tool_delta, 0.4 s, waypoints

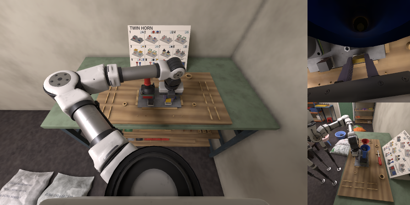R 81 494 405, 0 99 14, 100 0 -1, 29. Base. Head 0 52. Camera 1423, 0 79 61, 100 0 0

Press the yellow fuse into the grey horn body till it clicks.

R495501504500500500486 B500500500
